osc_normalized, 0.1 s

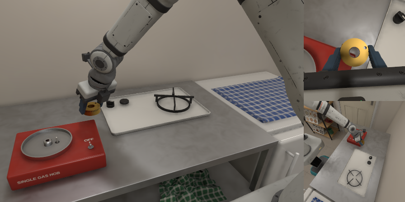R 615 328 100, 45 19 -87, 38 -92 0, 57. Camera -44 416 464, 80 -38 -47, -41 -91 3

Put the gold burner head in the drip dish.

[-0.055, 0.082, 0.009, -0.002, -0.001, -0.114, 0.13]
